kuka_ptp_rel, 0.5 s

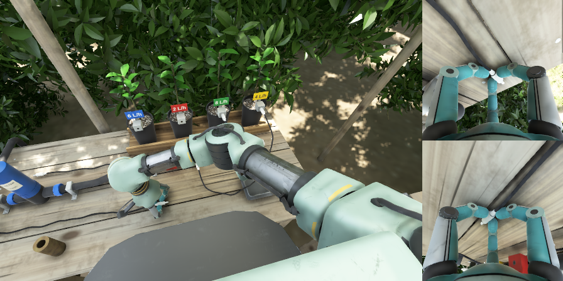R joints 64 -10 -103 72 100 -103 115, 391 106 1, -1 -17 -99, 100 9 -2, 14, tips 0 -17 133, 12 7 132, -12 7 134. L joints 29 54 -18 50 74 -93 1, 418 676 2, 0 18 -98, -99 11 2, 15, tips 0 17 133, 13 -8 132, -12 -8 134. Torso joints 472. Base. Camera 99 -14 682, 61 -15 -78, -23 -97 0

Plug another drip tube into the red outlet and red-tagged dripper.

R: PTP_REL {A1 0.02, A2 0.04, A3 -0.03, A4 0.14, A5 -0.01, A6 0.01, A7 0.10}
R: GRIP(8.4)
R: SET_thumb({thumb_x 0.0, thumb_y 23.0, thumb_z -16.1})
R: SET_index({index_x -22.8, index_y -13.1, index_z -23.8})
R: SET_middle({middle_x 23.7, middle_y -13.5, middle_z -26.3})
L: PTP_REL {A1 -0.14, A2 0.07, A3 0.03, A4 0.21, A5 0.07, A6 -0.04, A7 0.13}
L: GRIP(0.0)
L: SET_thumb({thumb_x 0.0, thumb_y -16.8, thumb_z -11.9})
L: SET_index({index_x -19.8, index_y 10.4, index_z -17.5})
L: SET_middle({middle_x 19.9, middle_y 12.2, middle_z -17.5})
